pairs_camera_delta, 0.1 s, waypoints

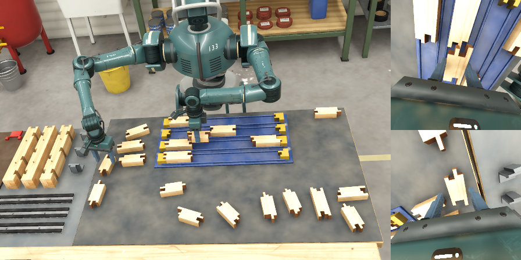R -379 124 1817, 12 73 67, -96 -8 26, 59. L 11 21 1830, 11 73 68, 5 -69 72, 43. Base. Camera 1332, -12 -72 -68

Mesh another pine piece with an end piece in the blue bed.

R: position x=+0 y=+2 z=+1 | L: position x=+1 y=+11 z=+3 rotation rx=-0.1 ry=-0.5 rz=-0.6 grip=-9 | base forward=-1 left=+0 turn_left=+0.0
